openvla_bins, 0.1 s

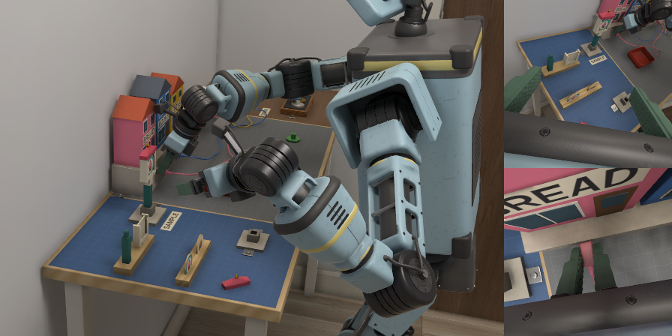R -227 1 1781, -49 74 46, 22 -41 89, 13. L -73 19 1258, -48 10 87, 82 -30 49, 110. Base. Camera 836, 7 -90 -43

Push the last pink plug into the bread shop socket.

128 128 128 128 128 128 1 128 128 128 128 128 128 255 128 128 128
